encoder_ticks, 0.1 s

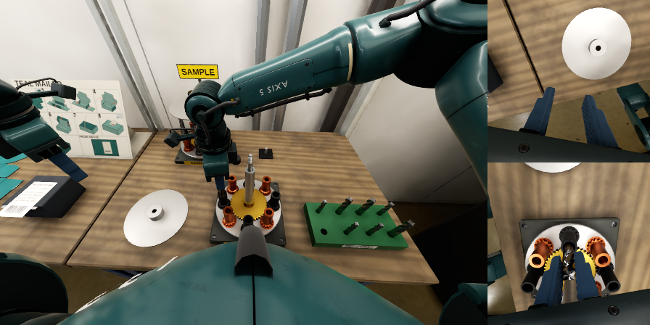R joints 115 0 -110 96 -65 69 -14, 362 74 152, -1 0 -100, 98 20 -1, 16. L joints 142 86 -122 124 -76 104 9, 320 371 230, 0 0 -100, -50 -87 0, 36. Torso joints 409. Base. Camera 110 3 488, 69 3 -72, 4 -100 0
3358,2044,795,3146,1309,2829,1885,16,3665,3030,659,3459,1185,3236,2148,36,409,0,0,2048

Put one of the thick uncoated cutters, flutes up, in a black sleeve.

3359,2044,795,3146,1308,2829,1886,31,3665,3030,660,3459,1185,3237,2148,36,409,0,0,2048
